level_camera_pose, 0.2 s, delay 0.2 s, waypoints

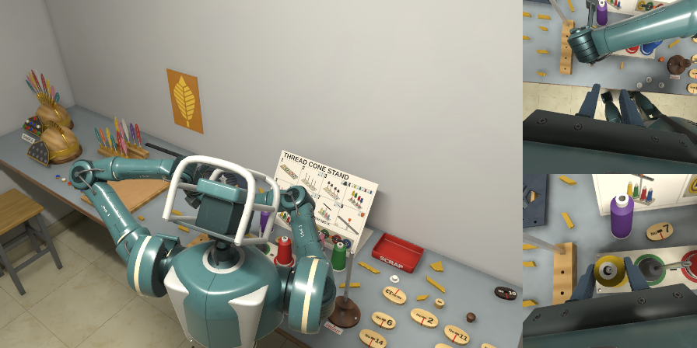R -96 1094 1222, 29 82 49, 88 -2 -48, 47. L -167 843 1006, 26 92 29, 73 1 -68, 34. Base. Camera 1204, -1 58 82, 100 2 0
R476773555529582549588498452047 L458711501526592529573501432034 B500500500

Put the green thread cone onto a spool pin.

R476773555529582549588498452058 L458711502526592529573501432034
